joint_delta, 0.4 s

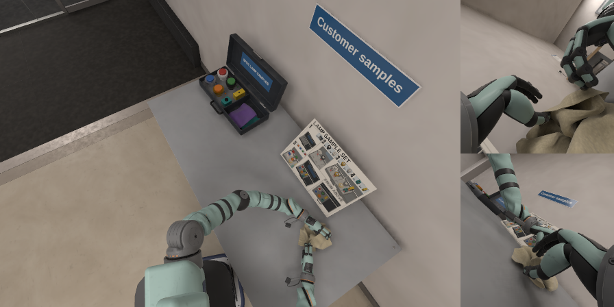R joints 64 13 -91 48 43 33 12, 546 131 33, 31 66 -68, 29 62 73, 31, tips 13 17 105, 18 60 105, 3 61 105. L joints 48 37 -58 46 -1 48 35, 638 169 64, 53 -60 -60, -40 45 -80, 30, tips 13 -18 104, 18 -61 105, 4 -60 105. Torso joints 295. Base. Camera 200 131 1207, 6 43 -90, 98 -17 -2

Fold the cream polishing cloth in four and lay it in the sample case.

R487553524582512470476499t500500500i500499500m500500500 L509494498491499499505499t500500500i500500500m500500500 B500500500
